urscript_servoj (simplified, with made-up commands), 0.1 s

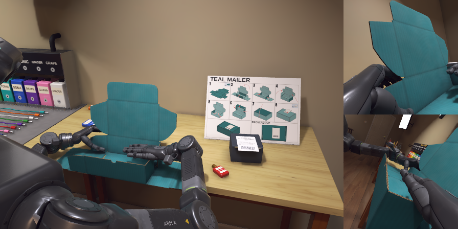R joints 58 14 -47 65 104 -74 -59, 501 47 18, -21 45 -87, 1 89 45, 27, tips 56 104 75, 26 141 100, 5 150 106, -17 145 97, -40 123 85. L joints 14 28 10 93 100 -48 -38, 544 278 47, 46 -71 -53, -71 6 -70, 58, tips 17 -15 126, 21 -87 127, 4 -90 125, -12 -91 121, -27 -93 108. Torso joints 261. Base. Camera -130 -514 608, 76 51 -40, 55 -84 -2
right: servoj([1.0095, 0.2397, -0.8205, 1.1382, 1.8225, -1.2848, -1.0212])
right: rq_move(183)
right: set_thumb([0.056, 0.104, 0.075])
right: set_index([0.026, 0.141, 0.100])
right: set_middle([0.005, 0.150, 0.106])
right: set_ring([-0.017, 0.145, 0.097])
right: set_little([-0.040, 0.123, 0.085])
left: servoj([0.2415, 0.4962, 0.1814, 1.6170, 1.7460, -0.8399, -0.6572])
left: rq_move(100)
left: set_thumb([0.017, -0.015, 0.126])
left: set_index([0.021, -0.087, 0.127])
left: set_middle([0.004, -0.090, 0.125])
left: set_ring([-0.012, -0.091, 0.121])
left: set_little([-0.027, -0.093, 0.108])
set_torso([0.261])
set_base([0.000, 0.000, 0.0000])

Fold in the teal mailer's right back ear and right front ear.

right: servoj([1.0082, 0.2259, -0.8206, 1.0956, 1.8377, -1.3045, -1.0303])
right: set_thumb([0.056, 0.104, 0.074])
right: set_index([0.026, 0.144, 0.097])
right: set_middle([0.005, 0.153, 0.102])
left: servoj([0.2129, 0.6299, 0.1584, 1.6778, 1.6525, -0.8342, -0.3706])
left: rq_move(212)
left: set_thumb([0.018, -0.045, 0.118])
left: set_index([0.021, -0.068, 0.125])
left: set_middle([0.004, -0.078, 0.124])
left: set_ring([-0.012, -0.087, 0.121])
left: set_little([-0.027, -0.090, 0.109])
